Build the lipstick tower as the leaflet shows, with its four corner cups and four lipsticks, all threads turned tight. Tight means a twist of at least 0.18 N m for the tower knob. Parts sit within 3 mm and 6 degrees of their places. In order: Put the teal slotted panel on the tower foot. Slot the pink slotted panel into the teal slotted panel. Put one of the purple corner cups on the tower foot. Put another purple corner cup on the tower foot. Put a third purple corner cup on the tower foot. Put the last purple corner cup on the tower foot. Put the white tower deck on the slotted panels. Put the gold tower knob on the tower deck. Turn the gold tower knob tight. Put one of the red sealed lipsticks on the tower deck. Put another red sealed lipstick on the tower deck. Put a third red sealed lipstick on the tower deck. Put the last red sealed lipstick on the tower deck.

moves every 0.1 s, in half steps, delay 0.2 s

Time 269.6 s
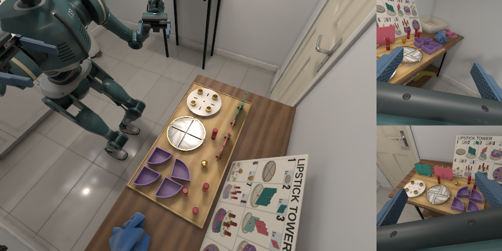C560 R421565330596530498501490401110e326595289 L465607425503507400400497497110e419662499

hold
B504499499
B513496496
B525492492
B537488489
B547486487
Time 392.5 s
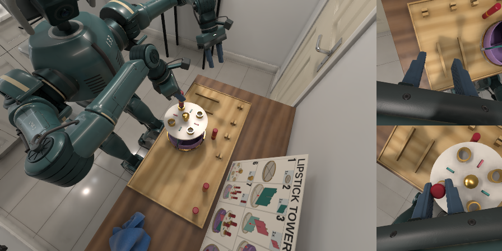C560 R496621353541590513534498406020e444574276 L532620395529588463420501440042e492593485

R499512498
R499512498500498500500
R500510500
R501510502
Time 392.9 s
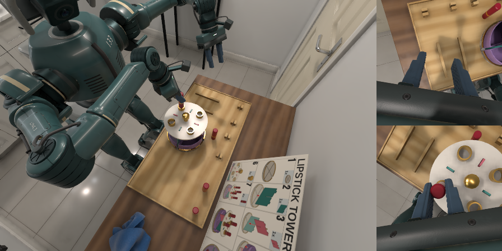C560 R496623353540591514534499406020e444575276 L532620395529588463420501440042e492593485

R500512500
R500512500
R500510500
R500510500
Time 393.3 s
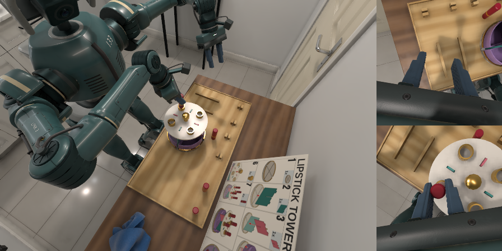C560 R496626353540591514535499406020e445577276 L532620395529588463420501440042e492593485

Re498494501
hold
hold
R500502500500500500514
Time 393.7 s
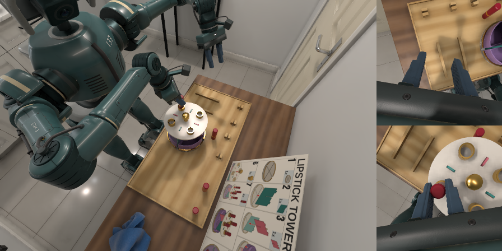C560 R496627353540590514535499406020e445577276 L532620395529588463420501440042e492593485

hold
hold
hold
R500496500
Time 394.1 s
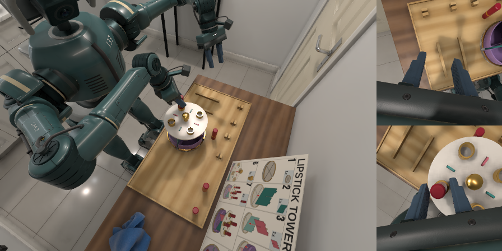C560 R496627353540590514535499406034e444576276 L532620395529588463420501440042e492593485

R495486497
R488472495
R482460495
R479456494
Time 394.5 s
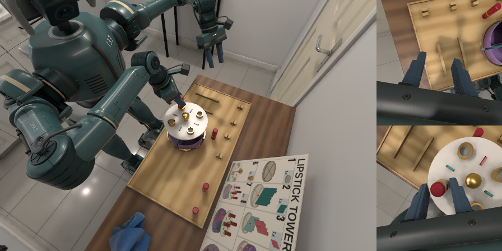C560 R495625353540590514535499406034e444576275 L532620395529588463420501440042e492593485

R483462496
R489474496
R495488497
R499496498
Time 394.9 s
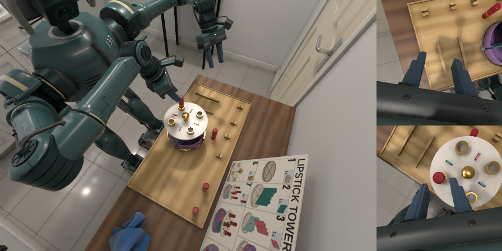C560 R492617352541590514535499406034e441572274 L532620395529588463420501440042e492593485

hold
hold
R502492487500504500508
R505488469500508500500
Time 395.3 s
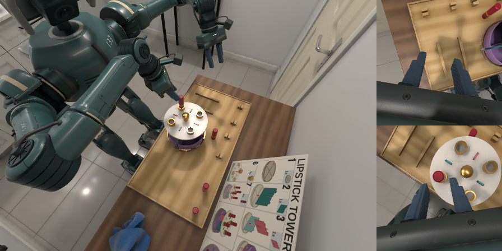C560 R491616351540590514535499406034e440571274 L532620395529588463420501440042e492593485

R510500441500516500500
R515518417500522500500
R518534405500526500500
R516540403500526500500
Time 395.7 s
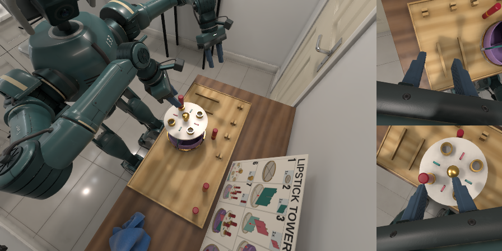C560 R493615342542590510526499403042e437571270 L532620395529588463420501440042e492593485

R517542400499526498500
R515542402499528498500e457524466
R515544402500528500500e459522472
R517544400500526500500
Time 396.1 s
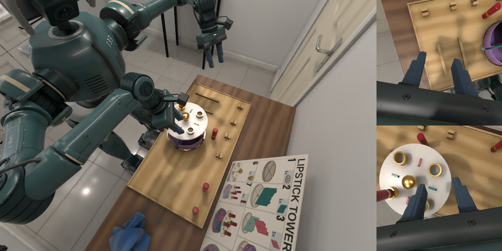C560 R497625319543590501504499400042e425579259 L532620395529588463420501440042e492593485

R517542400499526498500
R515540402499526498500
R514542403499528498500
R514542400499528498500
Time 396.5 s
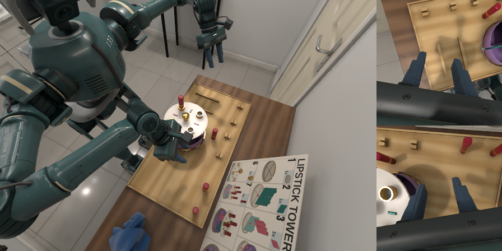C560 R501634297543590493484499401042e418585254 L532620395529588463420501440042e492593485

R515542402500526500500
R513540406500526500500e486514493
R510534417499522498500e492508497
R509528431499518498500
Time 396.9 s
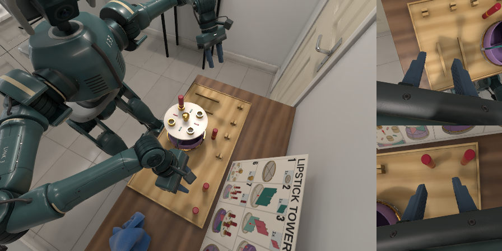C560 R504642279541590485467500406042e414590253 L532620395529588463420501440042e492593485

R508520451499514498500
R506514468500510500500
R502506485
hold
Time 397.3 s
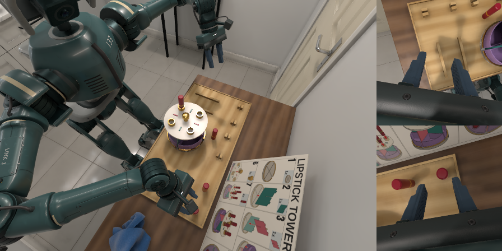C560 R506647265540589480455500411042e413592252 L532620395529588463420501440042e492593485

hold
hold
R506512498499500498500
R510526494
R515536492
